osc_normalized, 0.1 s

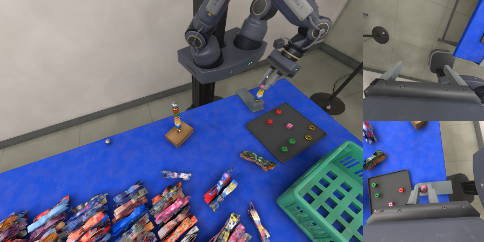R 408 -124 134, -9 -49 -87, -98 18 0, 21. L 407 400 323, 0 0 -100, 0 -100 0, 110. Base. Camera 698 -641 607, -54 25 -80, 51 86 -8

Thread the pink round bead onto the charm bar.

[0.000, -0.001, -0.017, 0.000, 0.000, 0.000, 0.70, 0.000, 0.000, 0.000, 0.000, 0.000, 0.000, -1.00, 0.000, 0.000, 0.000]
